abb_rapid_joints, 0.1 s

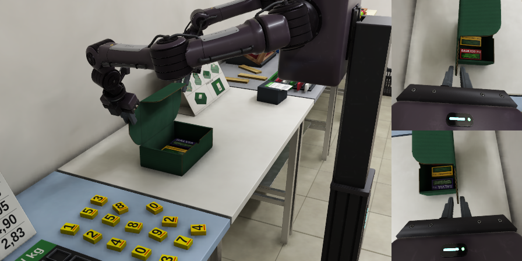R joints 86 40 -105 71 -54 28 37, 585 -160 197, 1 52 -85, 100 0 1, 16. L joints 74 40 -81 62 -72 19 20, 587 195 198, 0 -52 -86, -100 2 -1, 16. Torso joints 915. Base. Camera -213 1346 783, 40 -82 -41, -90 -44 0
T_ROB_R: MoveAbsJ [86.0,40.0,-104.6,71.2,-53.8,28.1,37.3], vmax, fine, tool0;
T_ROB_R: g_MoveTo 15.6;
T_ROB_L: MoveAbsJ [74.0,40.4,-81.2,62.2,-71.8,19.3,20.1], vmax, fine, tool0;
T_ROB_L: g_MoveTo 15.8;
Set_torso [914.8];
Set_base [0.0,0.0,0.0];

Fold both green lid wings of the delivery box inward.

T_ROB_R: MoveAbsJ [86.0,39.9,-104.6,71.0,-53.8,28.2,37.2], vmax, fine, tool0;
T_ROB_R: g_MoveTo 11.6;
T_ROB_L: g_MoveTo 11.8;
Set_base [-0.1,0.1,0.0];
